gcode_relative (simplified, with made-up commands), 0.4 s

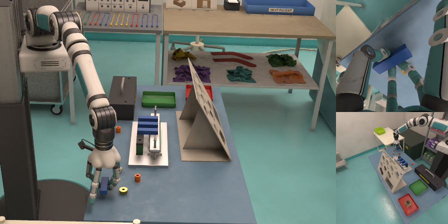R 270 -672 860, 0 1 -100, 99 -14 0, 24, tips 0 -20 147, 103 -33 138, 11 16 147, -12 16 146, -102 -33 138. Base. Camera 204 -1991 1802, 18 87 -45, 98 -18 4

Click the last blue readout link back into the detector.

G91 G1 X25.0 Y32.7 Z75.7 A-0.2 B-0.1 C20.4 S9.0
M100 (index) -4.4 1.4 2.6
M100 (little) 5.7 1.2 4.0
